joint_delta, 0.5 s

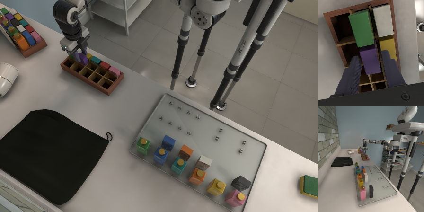R joints 88 95 -87 101 -85 92 -88, 647 -309 87, 0 0 -100, -98 -20 0, 33. Torso joints 631. Base. Camera 940 339 901, -37 -28 -89, -67 74 5

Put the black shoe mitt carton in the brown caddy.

R483555563547572540582500 B500500500
